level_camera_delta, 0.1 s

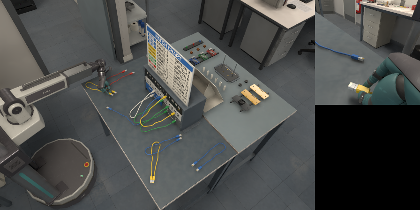R -374 1364 1129, 48 85 -23, -42 -1 -91, 0, tips 17 41 122, 15 64 123, 6 33 78, -8 28 68, -17 30 59. Base. Camera 1400, 0 80 59, 100 0 0

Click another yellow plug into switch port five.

R499481500500500500500t500513494i502487497m501499496r500500496l501501499 B500500500
